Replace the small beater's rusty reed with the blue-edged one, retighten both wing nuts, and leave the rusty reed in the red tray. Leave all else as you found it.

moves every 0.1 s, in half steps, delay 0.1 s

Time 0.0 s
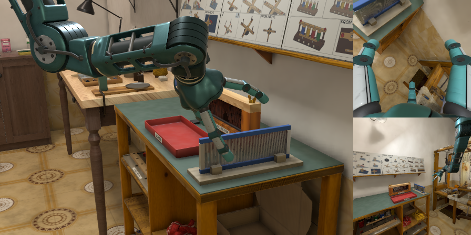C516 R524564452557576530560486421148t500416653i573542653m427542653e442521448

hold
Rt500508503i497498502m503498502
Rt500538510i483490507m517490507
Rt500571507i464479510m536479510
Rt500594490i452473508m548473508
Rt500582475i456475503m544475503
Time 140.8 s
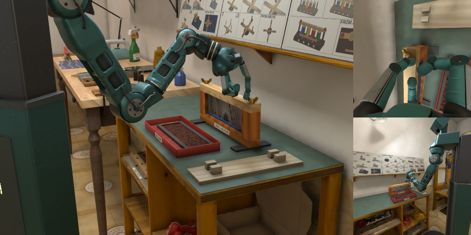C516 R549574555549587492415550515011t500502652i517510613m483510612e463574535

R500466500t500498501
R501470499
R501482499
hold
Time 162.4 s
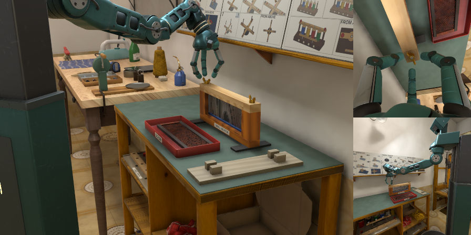C516 R526573627500600500409500541041t500471652i525515653m475514653e474526580

R500520500t500512500i489494500m511493499
R500506500t500512500i489494500m511494499
Rt500502499i496498498m504498498
Rt500505496i493496495m509495495
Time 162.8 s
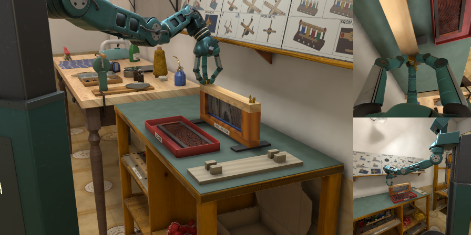C516 R526576627500600500409500541016t500484653i514508653m486508653e474526580

Rt500509494i487493491m514492491
Rt500511494i486492491m516491491
R499500499
Rm514492492
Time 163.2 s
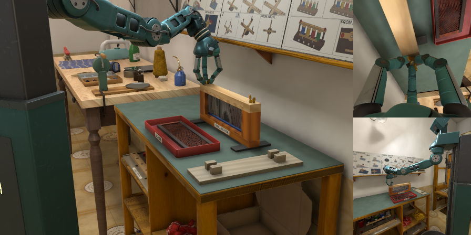C516 R526577628500600500409500541012t500486650i513508651m488507651e473527580

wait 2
R499500499500510500500
R499500499500518500500
R500500497500514500500
hold
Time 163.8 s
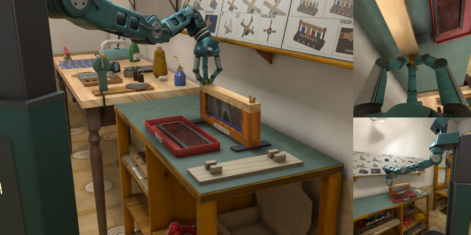C516 R526577628500600500412500547012t500486650i513508651m488507651e474523581

hold
Rt500507497i490494495m510495495
Rt500502499i496498498m503498498
Rt500499500i501500500m499500500
Rt500499500m499501500
Rt500498500i502501500m499501500
Rt500497500i502501500m498501500
Rt500493500i506503500m493504500
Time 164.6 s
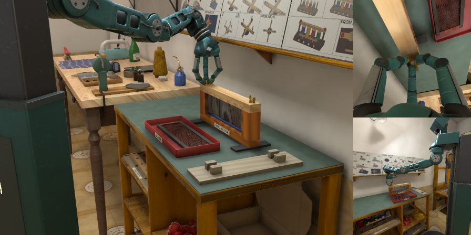C516 R526577628500600500412500548017t500483651i516509651m486508651e474523581

Rt500485501i512507501m486508501
Rt500484501i514508501m484509501
Rt500485501i513508501m486508501
R499498501t500490501i503502501
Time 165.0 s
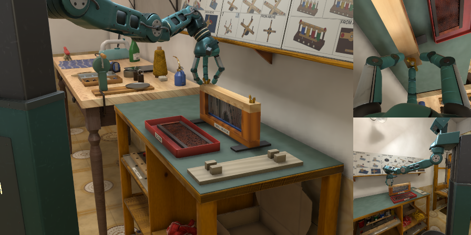C516 R526577627500600500413500549048t500468651i528516652m472516652e474524581

R499488501500498500500i498499501m500500501
R500476500500496500500t500502501m504498500
R500472500500496500500t500506500
R500472500500496500500t500507500m503498500
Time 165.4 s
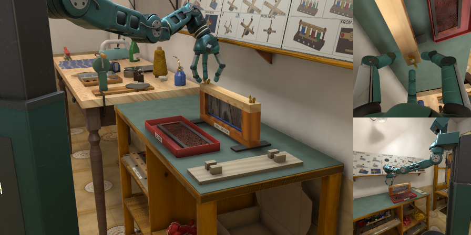C516 R526572627500600500411500546047t500467652i527515653m473516652e474524581

R499472499500494500500
R497476497500492500500
R500486497
hold
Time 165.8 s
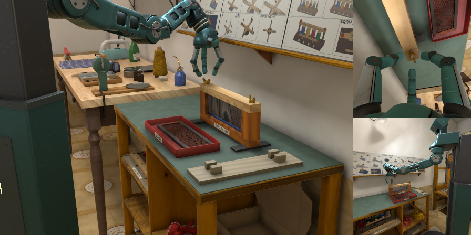C516 R526568627500600500410500543044t500470652i526515653m474515652e474525581

R500498500
hold
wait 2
R501518501500498500500
R503536503500496500500t500502500i497498500m502499500
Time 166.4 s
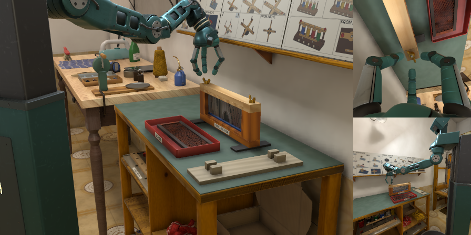C516 R526568627500600500410500543044t500470652i526515653m474515652e474525581

R503544503500496500500t500508500i492495500m507496500
R500538503t500511500i489494500m510494500
R499522501t500511500i489494500m510494500
Rt500512500i489494499m511494500
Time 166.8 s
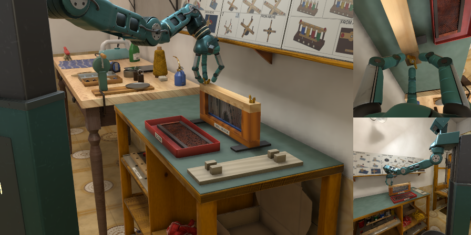C516 R526577628500600500409500541028t500478652i520511653m480511653e473527580

R501504499t500500499i496498498m502499499
Rt500502498i492495495m506497496
Rt500502497
hold
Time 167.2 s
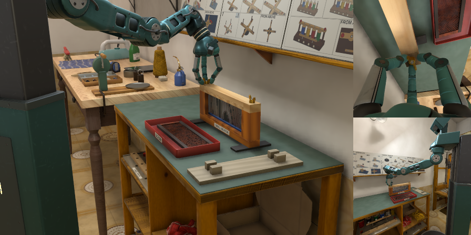C516 R526577628500600500409500541023t500481652i519511653m484509652e473527580

R501502499500500500500
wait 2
R501502499500510500500
R501502499500518500500
hold
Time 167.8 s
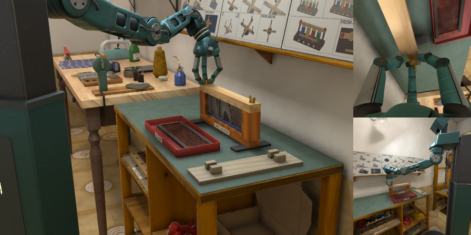C516 R526577628500600500411500545022t500482651i519511653m485509651e474523581

R500502500500504500500
hold
hold
Rt500502499
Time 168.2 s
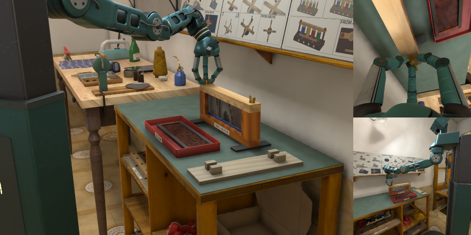C516 R526577628499600500412499548021t500482651i519511653m486508651e474522581

Rt500499500i496498498m499501500
Rt500493501i502501499m493504501
Rt500489501i507504500m489507502
Rt500488501i508505500m489506502
Rt500490501m493504501
Rt500493501i503502500
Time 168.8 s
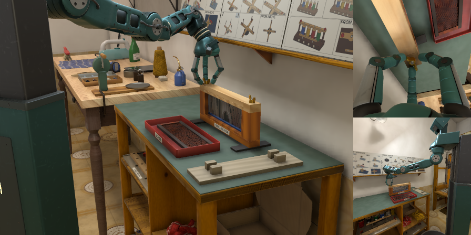C516 R526577627499600500412500548039t500472652i524514652m476514652e474523581

Rt500495501
R501500501
R500490500500496500500
R500478500500492500500
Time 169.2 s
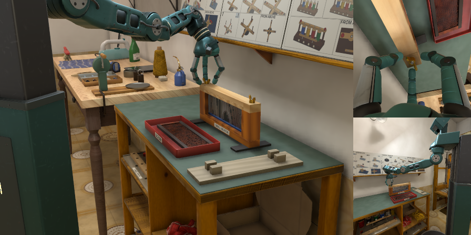C516 R526577628500600500412500548046t500467653i526515652m474515653e474523581

R500472500501492499500t500502500
R500472500500492500500t500503500
R500476500500494500500t500503500
R503478500
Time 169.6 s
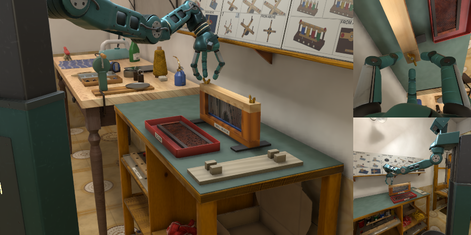C516 R526571628500600500409500542045t500468653i526515652m474515653e474524581

R501488499
R500494500
hold
hold
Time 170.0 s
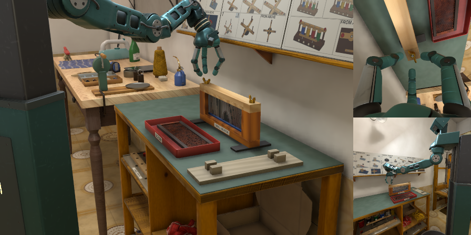C516 R526569627500600500409500542044t500469653i526515652m474515653e474524581

R499518501
R499534501500498500500t500504500i498499500m503498500
R500540500t500509500i493496500m507496500
R500534500t500513500i490494500m511494500
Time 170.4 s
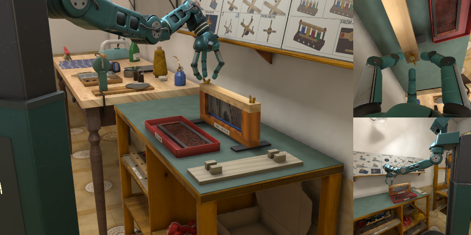C516 R526575628500600500409500541035t500475653i523513653m478513653e474526580

R500522500t500513500i489494500m511494500
Rt500512500i489494500m511494500
Rt500506500i501500500m505497500
Rt500507499m505497499
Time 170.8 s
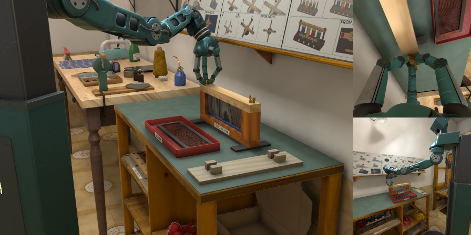C516 R526576628501600500409500541015t500485654i515509653m486508654e474526580

Rt500508499m501500499
hold
Rt500504497i495497498m505497497
Rt500508495i488493495m513493494
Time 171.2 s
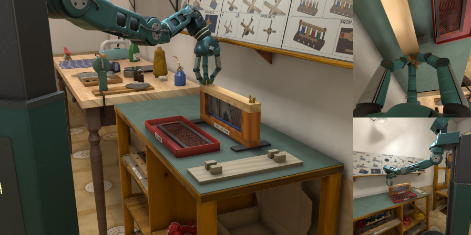C516 R527576628501600500409501541015t500488654i518510653m486508653e474526580

Rt500512492i483490492m518490490
Rt500514493i485491492m518490490
Rt500513493
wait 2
R494502500499508501500
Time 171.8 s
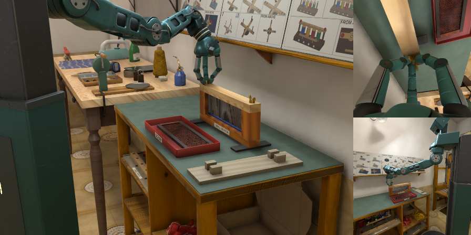C516 R527577628501600500409500541011t500489652i515508652m489507652e474526580

R493502498499516501500
R493502498499514501500
hold
hold
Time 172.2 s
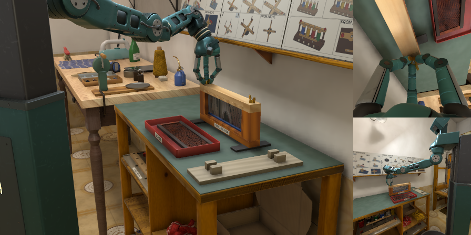C516 R526577628500600500413500548011t500489652i515509652m489507652e474523581

Rt500510495i488494494m513493493
Rt500503498i496498498m504497498
Rt500499500i501500500m499500500
Rt500499500i501501500m499501500
Rt500499500i502501500m498501500
Rt500498500i502501500m498501500
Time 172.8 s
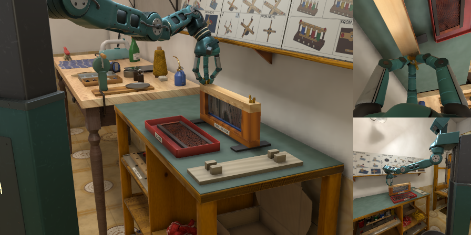C516 R526577628500600500413500548015t500487653i516509652m487507653e474522581

Rt500493500i505503500m494503500
Rt500485499i510506500m490506500
Rt500479499i512507500m487508500
R500502497500500500500t500480499i508505500m487508500
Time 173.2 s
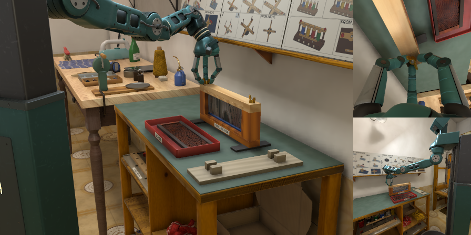C516 R526577628500600500413500548029t500478652i523513652m482510652e474523581

Ri503502501m488507501
Rt500496500i499499500m497502500
Rt500503501m501499500
Rt500507501i498499500m503498500
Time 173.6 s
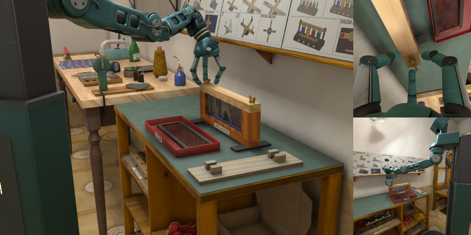C516 R526577628500600500413500548052t500462651i528516652m471517652e474523581

hold
Rt500505500
Rt500505500
hold
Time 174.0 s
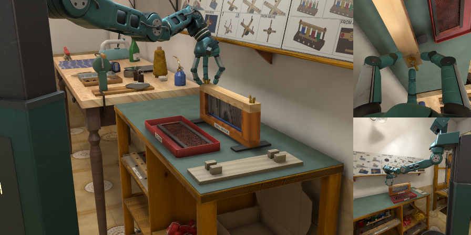C516 R526577628500600500413500548046t500467653i526515652m473515652e474523581

R497498500t500505500
R497488500500498500500t500505499
R497476500500496500500
R497470500500496500500t500503499
R499472499500496500500t500499500
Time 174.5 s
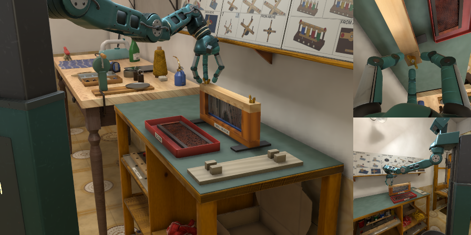C516 R526574628500600500412500547043t500472652i526515652m474515652e474523581

R499474499500494500500t500498500
R496480498500494500500
R496488498500496500500
Rt500499500
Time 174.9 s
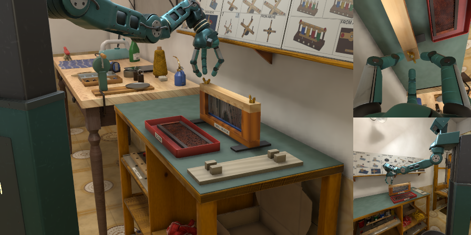C516 R525569627500600500410500543044t500470652i526515652m474515652e473525581

hold
hold
R504516502500498500500
R506534500t500503500i498499500m502499500
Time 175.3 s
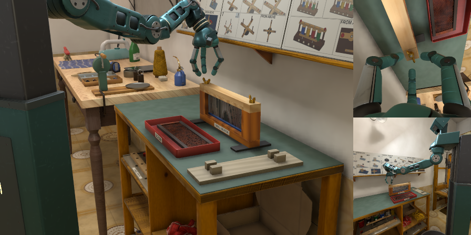C516 R525570627500600500409500542044t500470652i526515652m474515652e474525581

R504540502t500508500i493496500m507496500
R501536501t500512500i490494500m510494500
R500522500t500512500i490494500m510494500
Rt500512500i489494500m511494500
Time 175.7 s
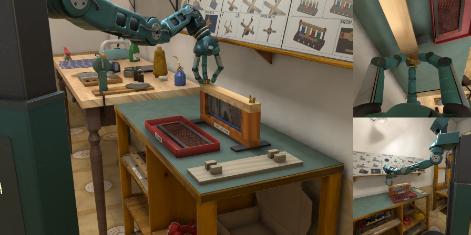C516 R526577628500600500409500542025t500480652i519511653m482511653e473526580

Rt500501500i498499499m501499500
Rt500503497i493496496m505497497
Ri493496495m504498496
hold
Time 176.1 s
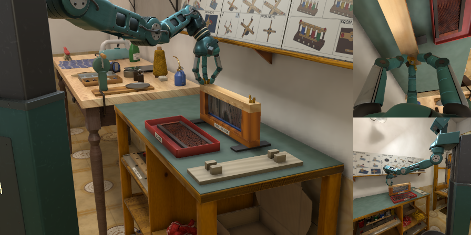C516 R526577627500600500409500542022t500482652i519511653m485509652e474526580

R500502500500498500500
hold
hold
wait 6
R500502500500508500500
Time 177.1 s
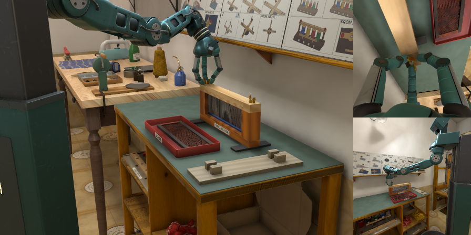C516 R526577627500600500409500541022t500482652i519511653m485509651e474526580

R500502500500516500500
R500502500500512500500
R500502500t500504498i493496497m504498498
Rt500505498i495497498m504498498
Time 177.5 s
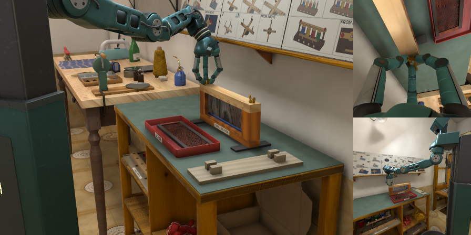C516 R526577627500600500412500548017t500482651i514508651m486508651e474523581

Ri494497497m505497497
R499500499501504499500t500506498i493496497m506496497
R499498499506516497500t500507498m507496497
R499498499509528495500t500507497i491495496m508495496
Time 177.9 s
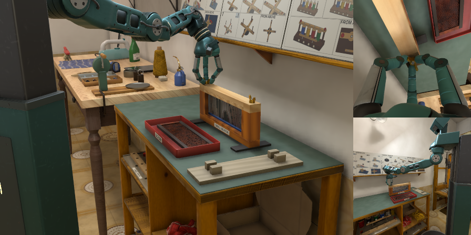C516 R526577628501600501413500550015t500483651i514508650m487508650e474524581

R497498497509532495500t500508497i490494495m508495496
R497498497509530495500t500509496i489493494m509495495
R497498497504520496500t500510495i488493493m510494494
R499498499501508499500
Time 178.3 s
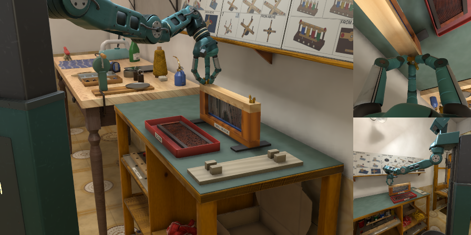C516 R526577628505600507426499567014t500484651i514508651m488507650e474525581

hold
hold
R496498498504516499500
R494498497507528499500
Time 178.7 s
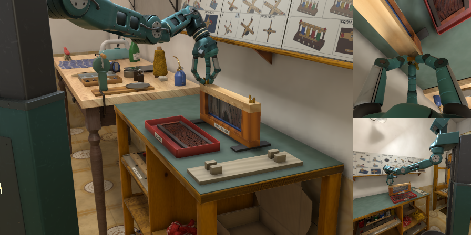C516 R526577628506600507427499569014t500484651i514508651m489507649e474525581

R494498497504522499500
R494498497501510499500
R493498498500504500500
hold
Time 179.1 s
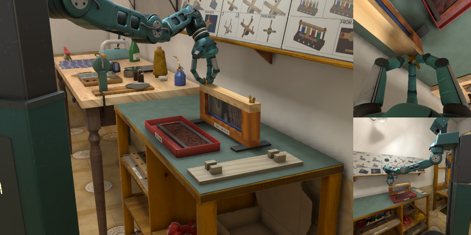C516 R526577628508599510436498577013t500484651i515509651m490506648e474525581

hold
Ri486492493m507496497
Rt500504497i492495495m501499499
Rt500494500i502501499m491505503
Rt500487501i510506501m484509504
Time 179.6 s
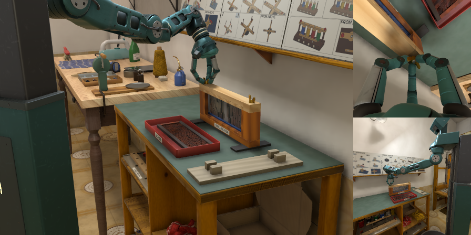C516 R526576628508599510437497577014t500483651i516509651m490506648e474524581

Rt500486502i511506502m483510504
Rt500487501i512507502m489507502
Rt500494501m495503501
Rt500499500i502501500
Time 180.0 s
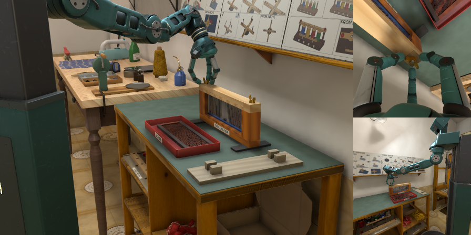C516 R525576627508599509437498578045t500468652i526515652m474515652e474524581

R501496501t500502500
R500478500i498499500
R497460497501496499500t500497500i502501500m497502500
R493458490505490493500t500491500i507504500m492505500
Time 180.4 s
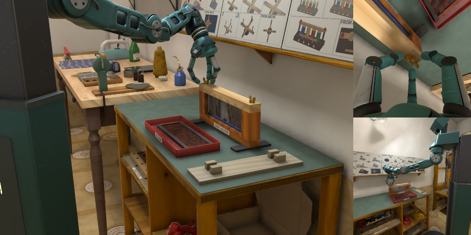C516 R525573627508599509437498577045t500469652i527516652m473515652e474525581

R485466481506482489500t500486500i512507500m487507500
R478470476506478486500t500483500i515509500m485509500
R477468475508476485500t500482500i517510500m484509500
R473464468509472481500t500482500i517510500m483510500
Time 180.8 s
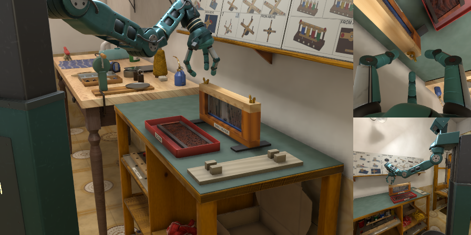C516 R522566624515598516427500568076t500453653i540523653m460523653e469540576

R466458460511466476500t500482500i517510500m483510500
R466458460511464476500
R472462466511468479500
R483474478508478485500
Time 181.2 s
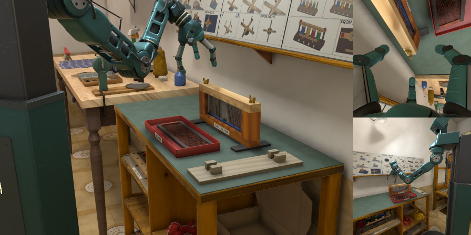C516 R516557616525593528413509549117t500433653i558533653m442533653e462554568

R493488490t500499500
hold
hold
hold
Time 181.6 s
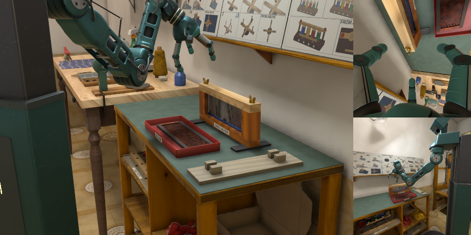C516 R514554614528591532410512543119t500432653i559534653m441534653e461556567

hold
hold
hold
hold
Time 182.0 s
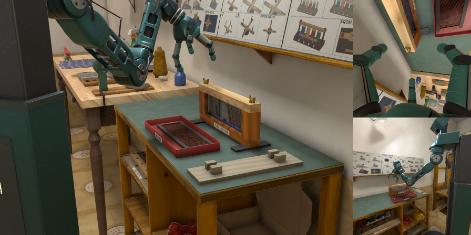C516 R514554614527591532411512543119t500432653i559534653m441534653e461555567

hold
R500500500
hold
hold
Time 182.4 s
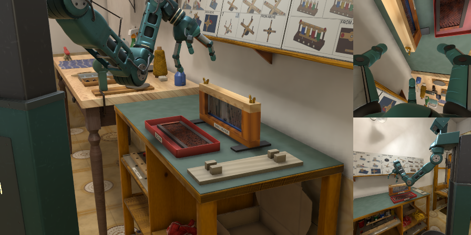C516 R514554614527591532411512543119t500432653i559534653m441534653e461555567

done
